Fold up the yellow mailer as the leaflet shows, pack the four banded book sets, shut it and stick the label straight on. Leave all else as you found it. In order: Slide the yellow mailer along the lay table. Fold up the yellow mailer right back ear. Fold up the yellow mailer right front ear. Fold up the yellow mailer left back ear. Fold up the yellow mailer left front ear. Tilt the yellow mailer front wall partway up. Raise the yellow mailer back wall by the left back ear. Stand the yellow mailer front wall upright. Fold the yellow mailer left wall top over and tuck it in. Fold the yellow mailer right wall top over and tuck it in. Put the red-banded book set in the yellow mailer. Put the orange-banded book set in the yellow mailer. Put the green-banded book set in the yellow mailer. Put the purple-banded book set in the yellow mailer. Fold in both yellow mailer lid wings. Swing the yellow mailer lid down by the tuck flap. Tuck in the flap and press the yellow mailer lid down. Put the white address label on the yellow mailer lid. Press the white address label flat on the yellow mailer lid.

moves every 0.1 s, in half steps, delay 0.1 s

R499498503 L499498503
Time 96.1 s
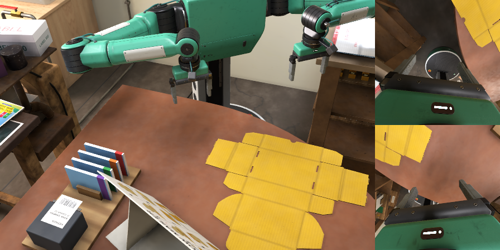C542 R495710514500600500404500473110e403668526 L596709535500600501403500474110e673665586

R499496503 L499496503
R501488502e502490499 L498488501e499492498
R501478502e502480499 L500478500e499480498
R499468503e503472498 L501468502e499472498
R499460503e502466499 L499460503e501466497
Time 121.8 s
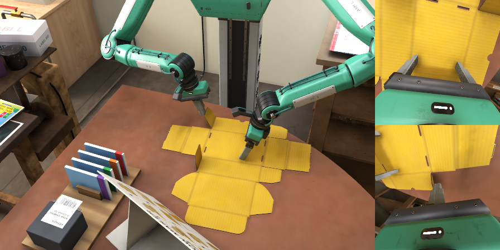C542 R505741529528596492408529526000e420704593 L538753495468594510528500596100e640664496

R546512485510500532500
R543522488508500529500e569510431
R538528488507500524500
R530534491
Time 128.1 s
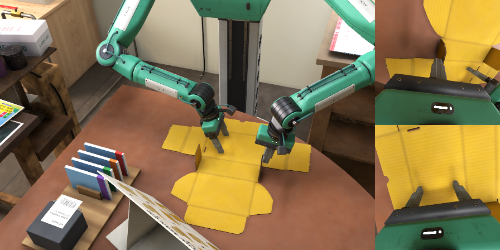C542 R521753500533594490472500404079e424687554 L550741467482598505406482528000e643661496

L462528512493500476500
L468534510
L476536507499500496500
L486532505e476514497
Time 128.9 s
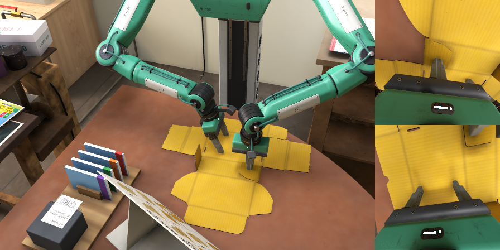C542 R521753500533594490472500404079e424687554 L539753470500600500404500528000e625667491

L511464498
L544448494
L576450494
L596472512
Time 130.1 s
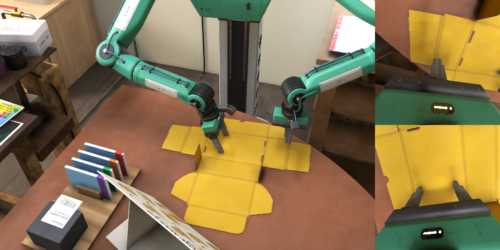C542 R521753500533594490472500404079e424687554 L576747495500600499404500528000e661657509

L520522554
L508514529
hold
hold
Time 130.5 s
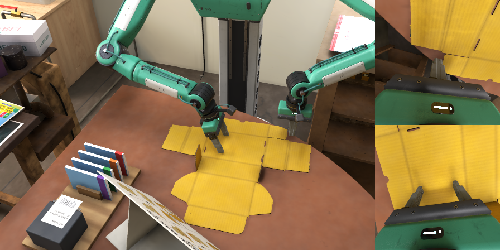C542 R521753500533594490472500404079e424687554 L582751507500600499404500528000e666657514

hold
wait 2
L502502499
hold
L500500500
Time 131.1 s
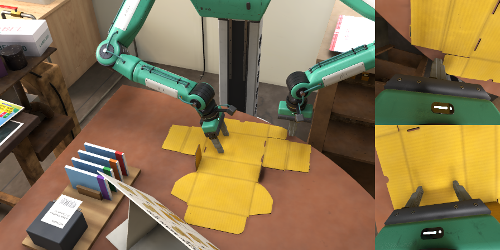C542 R521753500533594490472500404079e424687554 L582752507500600500404500528000e666657514

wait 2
R501526502 L500512500
R501528502 L498524501500498500500
L486518505
L473504507
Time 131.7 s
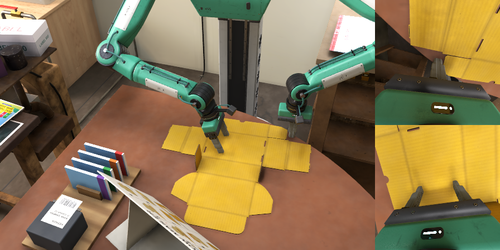C542 R521753500533594490472500404079e425687554 L582754507500600500404500528000e665659514

L475502505
L485500503
L485496503
L485490503
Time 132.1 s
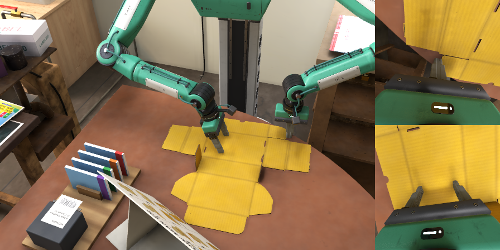C542 R521753500532594490472500404079e425687553 L580754508502600500404502527000e663661513

L485482503502500511500
L483476504504500517500
L482472505507500527500
L479468505509500535500
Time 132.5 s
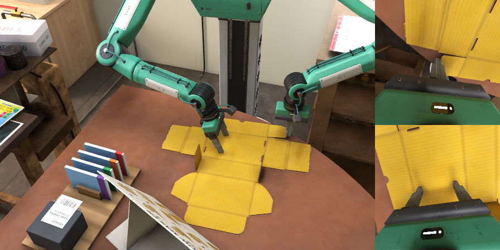C542 R521753500532594490473500404079e424687553 L579752508497600501404497527000e665659514

L473466507510500539500
L468466507509500538500
L461470510505500525500
L455476512501500509500e487504485
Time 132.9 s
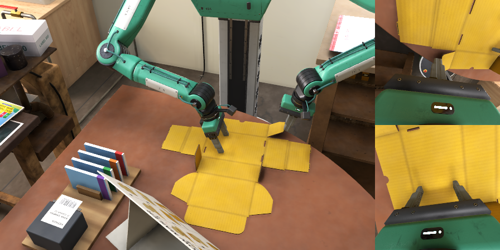C542 R521753500532594490473500404079e424686553 L576745509473596508408472526000e673652520

L446486513500502493500
L444500514495502479500
L443514513490500471500
L450514512489500466500
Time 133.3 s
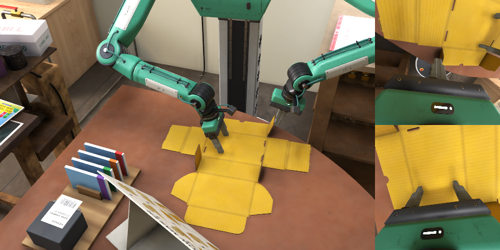C542 R521753500533594490473500404079e424687553 L566741511477597508407476527000e666656513

L456520513491500470500
L460526513493500476500
L468534510
L476536507498500497500
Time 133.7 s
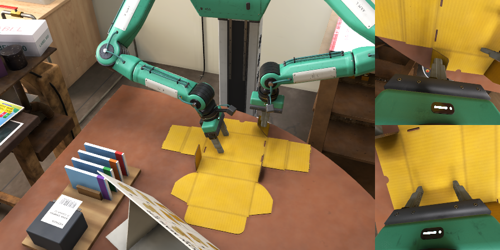C542 R521753500533594490473500404079e424687553 L557745514498600501404498527000e647668503

L486532505
L492526503e486510497
L496516501
L499504498
